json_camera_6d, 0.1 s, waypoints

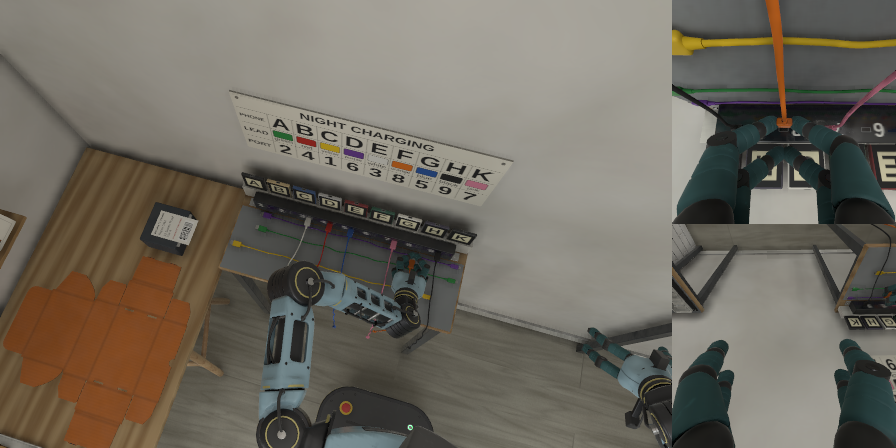R 557 244 970, 16 -24 96, -96 -26 9, 112, tips 19 -66 131, 19 66 131, -19 66 131, -19 -66 131. L 208 102 1363, 24 -57 78, -96 -26 10, 10, tips 18 14 131, 19 -13 131, -19 -5 130, -19 5 130. Base. Camera 2227, 0 -33 -94
{"right": {"position": [0.557, 0.244, 0.970], "rotation": [-0.225, 0.934, 0.276, -0.961, -0.259, 0.093], "gripper": 0.112, "thumb": [0.019, -0.066, 0.131], "index": [0.019, 0.066, 0.131], "middle": [-0.019, 0.066, 0.131], "ring": [-0.019, -0.066, 0.131]}, "left": {"position": [0.208, 0.102, 1.363], "rotation": [-0.151, 0.775, 0.613, -0.960, -0.263, 0.095], "gripper": 0.010, "thumb": [0.018, 0.014, 0.131], "index": [0.019, -0.013, 0.131], "middle": [-0.019, -0.005, 0.130], "ring": [-0.019, 0.005, 0.130]}, "base": [0.000, 0.000, 0.000]}

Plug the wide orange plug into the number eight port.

{"right": {"position": [0.556, 0.244, 0.970], "rotation": [-0.225, 0.934, 0.276, -0.961, -0.259, 0.094], "gripper": 0.112, "thumb": [0.019, -0.066, 0.131], "index": [0.019, 0.066, 0.131], "middle": [-0.019, 0.066, 0.131], "ring": [-0.019, -0.066, 0.131]}, "left": {"position": [0.209, 0.098, 1.369], "rotation": [-0.145, 0.760, 0.634, -0.960, -0.263, 0.095], "gripper": 0.000, "thumb": [0.018, 0.003, 0.127], "index": [0.021, 0.004, 0.123], "middle": [-0.019, 0.008, 0.123], "ring": [-0.019, -0.008, 0.123]}, "base": [0.000, 0.000, 0.000]}
